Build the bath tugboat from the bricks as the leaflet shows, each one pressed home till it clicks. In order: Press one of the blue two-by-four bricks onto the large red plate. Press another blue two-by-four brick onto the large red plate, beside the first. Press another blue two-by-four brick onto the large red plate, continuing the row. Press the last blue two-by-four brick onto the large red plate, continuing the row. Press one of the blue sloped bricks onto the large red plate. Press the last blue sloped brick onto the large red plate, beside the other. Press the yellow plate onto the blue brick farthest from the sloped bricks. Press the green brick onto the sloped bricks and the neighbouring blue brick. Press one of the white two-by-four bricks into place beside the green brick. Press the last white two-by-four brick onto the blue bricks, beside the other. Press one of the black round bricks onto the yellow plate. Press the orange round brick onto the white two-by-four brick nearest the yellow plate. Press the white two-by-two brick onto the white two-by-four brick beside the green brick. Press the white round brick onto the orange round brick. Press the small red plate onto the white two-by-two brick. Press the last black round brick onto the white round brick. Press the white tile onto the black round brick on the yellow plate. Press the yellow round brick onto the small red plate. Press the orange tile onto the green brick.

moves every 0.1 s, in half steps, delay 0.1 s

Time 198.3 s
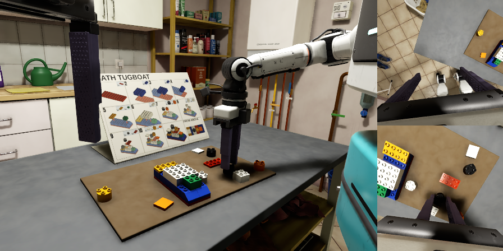C515 R527573414500600500558500582038e598490432 L465524304500600500530500595128e473462229

R500500500500500500462
hold
hold
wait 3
R496490498
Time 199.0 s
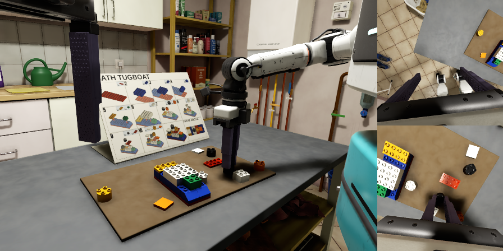C515 R527573414500600500558500582025e598490432 L465524304500600500530500595128e473462229

R489472497
R473460493500506500500
R449456488500512500500
R428456484500514500500
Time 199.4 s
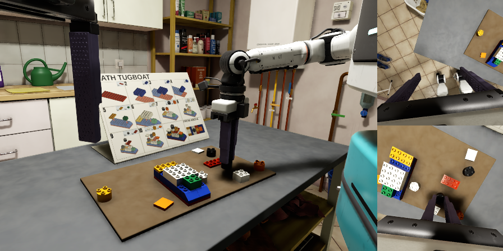C515 R524568413500600500559500581025e596490433 L465524304500600500530500595128e473462229

R416458480500516500500e411500510
R412462477500518500500
R412470480500520500500
R413482479500518500500
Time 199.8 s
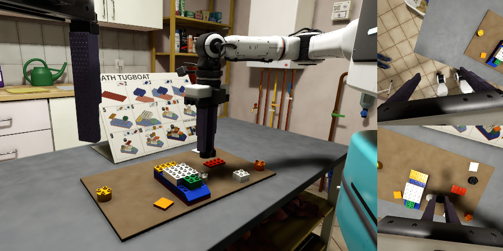C515 R507559409500600500569500573025e578491434 L465524304500600500530500595128e473462229

R417496481501518502500
R428512484501516502500
R444528487501512502500
R462530490501508502500
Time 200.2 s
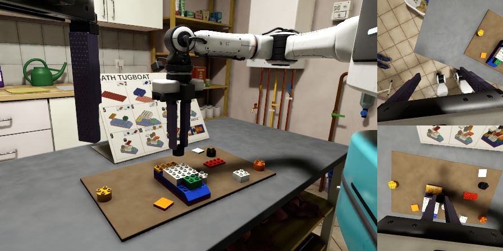C515 R489557405501600500578500563025e559492431 L465524304500600500530500595128e473462229

R481522495
R492510498
hold
hold
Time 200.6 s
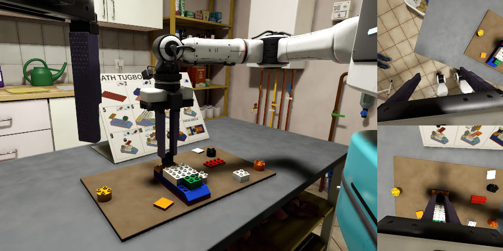C515 R484562403500600500580500560025e554494430 L465524304500600500530500595128e473462229

R501506497
R501510497
R502510499
R502506503
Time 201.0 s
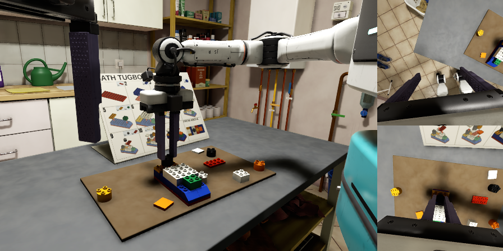C515 R484563403500600500580500560025e554494429 L465524304500600500530500595128e473462229

R499504505
R496502505
R497502499
R499504494
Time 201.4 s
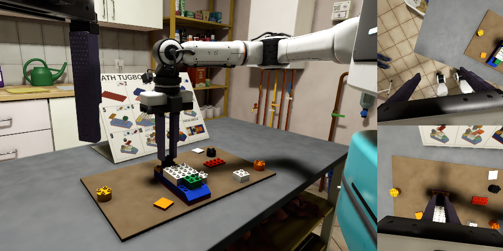C515 R484564403500600500580500560025e554495429 L465524304500600500530500595128e473462229

R500518496
R501530497
R502528499
hold
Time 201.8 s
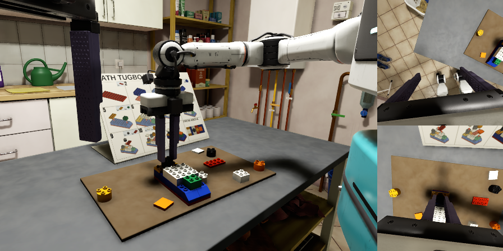C515 R484565403499600501580500560025e554495429 L465524304500600500530500595128e473462229

hold
R501514497
R501502497499500498510e501490502
R501500497499500498509e497492499
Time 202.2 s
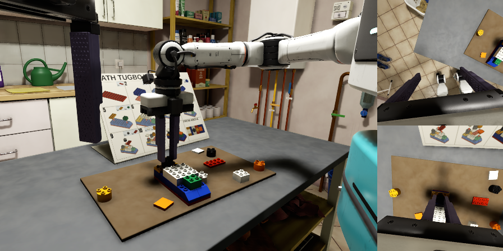C515 R484565403500600501580500560025e554495429 L465525304500600500530500595128e473462229

hold
hold
hold
hold
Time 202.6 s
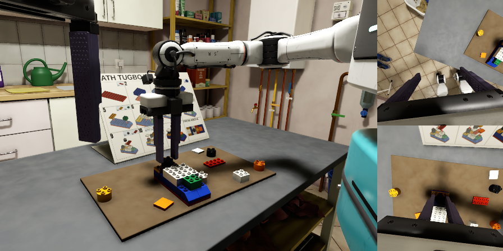C515 R484565403500600500580500560034e554494429 L465524304500600500530500595128e473462229

R500496500
R501484502
R506474503500498500504
R527476507500494500500
R554484513500488500500
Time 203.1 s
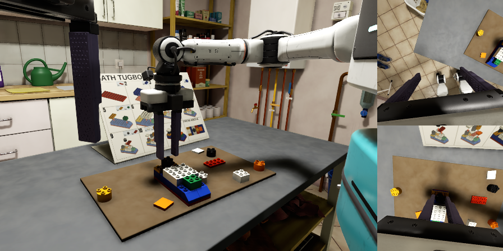C515 R484562403500600500580500560034e555493430 L465524304500600500530500595128e473462229

R585494522498480501500
R609502529498474501500
R620510531499472498500
R622514530501472497500
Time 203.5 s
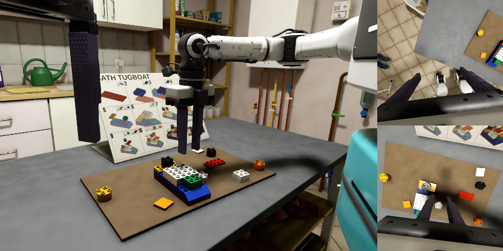C515 R502560408499600500571501571038e573492434 L465524304500600500530500595128e473462229

R622518530501472497500
R622520530499472498500
R620522531499472498500e628484465
R612522529499474498500e614486454
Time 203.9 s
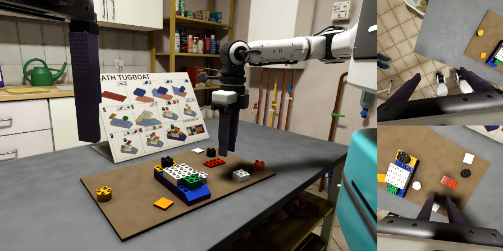C515 R528564415499600500554500584038e601488431 L465524304500600500530500595128e473462229

R590520524500480500500e589488455
R568518518502484499500
R541514511501490497500
R519510505499496498500
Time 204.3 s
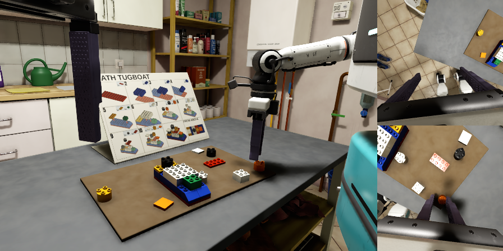C515 R548568420499600500539500592038e622485422 L465524304500600500530500595128e473462229

hold
R501502502
hold
hold
R500510500
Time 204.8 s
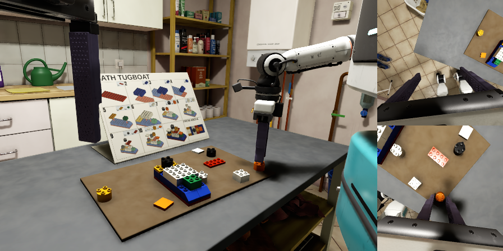C515 R551570421500600500538500593038e624484421 L465524304500600500530500595128e473462229

R500520500
R500518500
R500508500
hold
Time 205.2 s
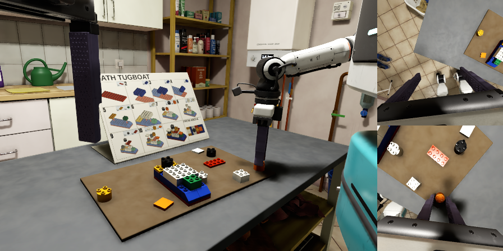C515 R551573421500600500538500593038e623484422 L465524304500600500530500595128e473462229

hold
R500500500500500500462
hold
hold
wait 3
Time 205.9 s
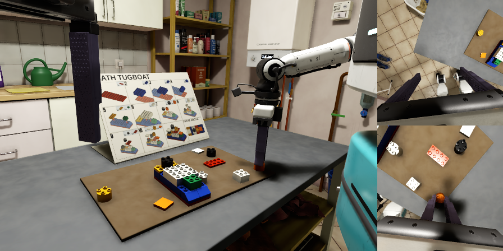C515 R551573421500600500538500593025e623484422 L465524304500600500530500595128e473462229

hold
R497490499
R494478497
R475470489500506500500
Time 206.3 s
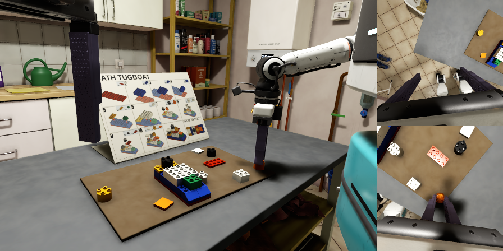C515 R550572421500600500538500593025e623484422 L465524304500600500530500595128e473462229

R452466477500512500500
R424464466499520498500
R403464457500526500500
R393466452500528500500
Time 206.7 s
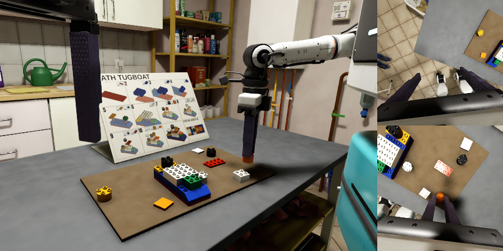C515 R540565416500600500546500589025e614486427 L465524304500600500530500595128e473462229

R392470450500528500500
R390476451500530500500
R390480451499530503500e372504510
R396488452499528503500
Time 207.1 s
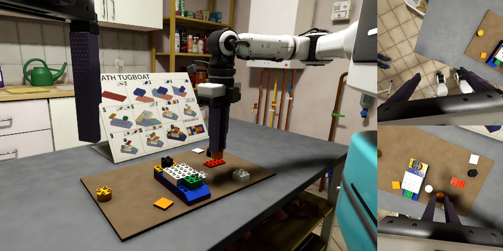C515 R514558404501600500566499575025e586491434 L465524304500600500530500595128e473462229

R402496455501526502500
R420506463501522502500
R440512473499516503500
R465512483499508503500
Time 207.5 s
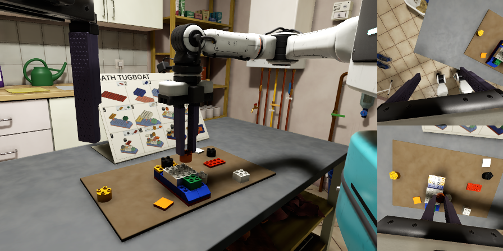C515 R496557396501600501578499563025e562492432 L465524304500600500530500595128e473462229

R484510493500504500500
R495506499
hold
hold
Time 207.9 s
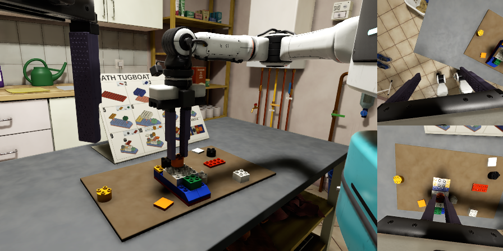C515 R491559394500600500580500559025e556493430 L465524304500600500530500595128e473462229

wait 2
R499506498
R500510496
R500510500
R499506503
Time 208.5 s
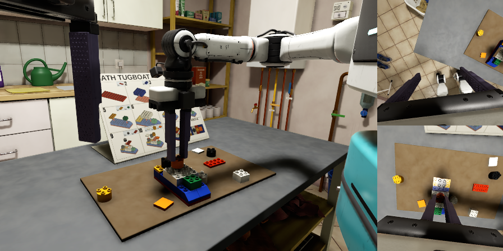C515 R491560393500600500580500559025e556493430 L465524304500600500530500595128e473462229

R499502505
R498502504
R497502499
R500506496
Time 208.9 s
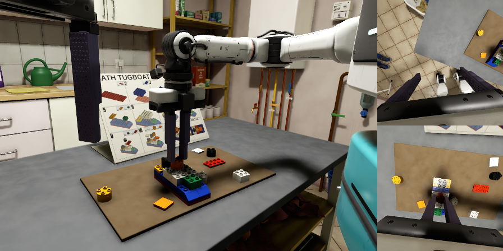C515 R491561394501600500580500560025e556493430 L465524304500600500530500595128e473462229

R501518497
R502530499
R502528499
hold
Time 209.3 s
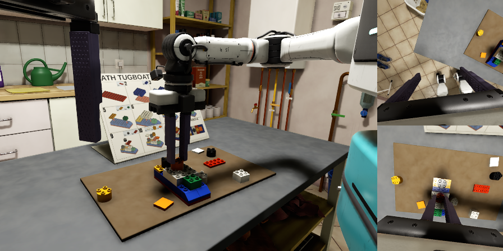C515 R491562394500600501580500559025e556494430 L465524304500600500530500595128e473462229

hold
hold
R502514499
R502502499499500498510
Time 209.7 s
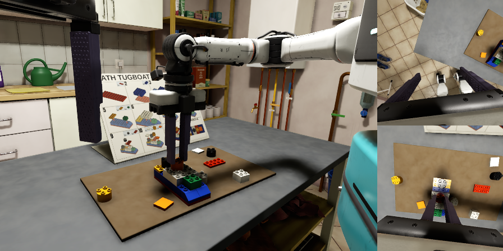C515 R491562394500600501580500559025e556494430 L465524304500600500530500595128e473462229

R502500499499500498509
hold
hold
R500498500
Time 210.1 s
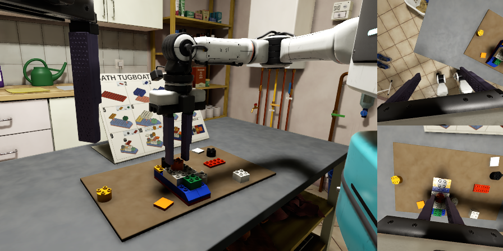C515 R491562394500600500580500559035e556494430 L465524304500600500530500596128e473462229

R500486500
R504472500500500500504
R521472504
R543482510500502500500
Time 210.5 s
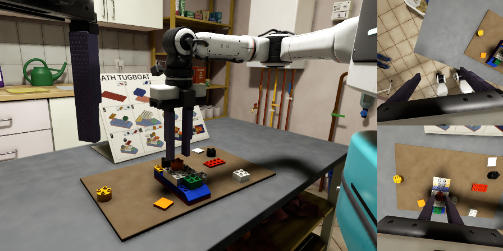C515 R492558394500600500580500559034e557493431 L465524304500600500530500595128e473462229

R569494515
R587506518500504500500
R595518521500506500500
R596528522
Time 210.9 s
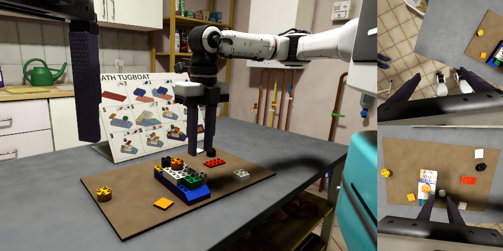C515 R508558397500600500582500557038e571492434 L465524304500600500530500595128e473462229

R594536522499504498500
R588538520499504498500
R574536515500504500500
R555532512
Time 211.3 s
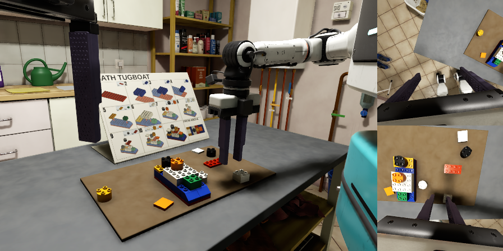C515 R528565402500600500584500555038e594490433 L465524304500600500530500595128e473462229

R532524507
R514514504
R505506501
hold
